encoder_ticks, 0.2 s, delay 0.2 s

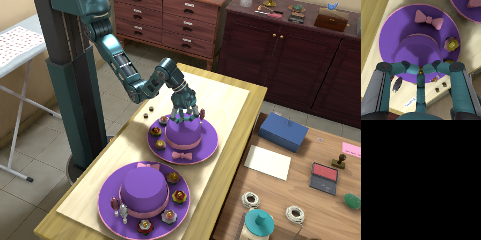R joints 22 53 95 20 -109 163, 586 -161 147, 3 0 -100, -99 -14 -3, 10, tips 0 -13 136, 12 7 136, -12 7 136. Torso joints 597. Base. Camera 931 -1026 1001, -28 68 -68, 90 42 5
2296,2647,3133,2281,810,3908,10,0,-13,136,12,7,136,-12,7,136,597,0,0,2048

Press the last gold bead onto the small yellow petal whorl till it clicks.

2413,2584,3179,2308,811,3872,0,0,-9,134,6,3,132,-6,3,131,597,0,0,2048
